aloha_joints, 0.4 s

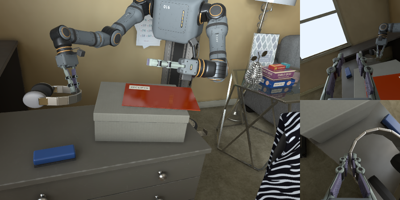R joints 55 9 50 33 -93 -89, 696 -197 773, 21 44 -87, 98 -9 19, 8. L joints 35 18 76 100 -62 -86, 692 154 962, 55 -83 8, -79 -54 -30, 37. Torso joints 548. Camera 1383 452 1210, -82 -35 -46, -43 90 9
[0.604, 0.321, 1.332, 1.744, -1.076, -1.493, 0.35, 0.951, 0.154, 0.865, 0.573, -1.624, -1.559, 0.08, 0.548]

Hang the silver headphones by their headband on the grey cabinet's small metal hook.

[0.624, 0.307, 1.291, 1.760, -1.091, -1.543, 0.35, 1.067, 0.211, 0.770, 0.852, -1.729, -1.371, 0.00, 0.548]
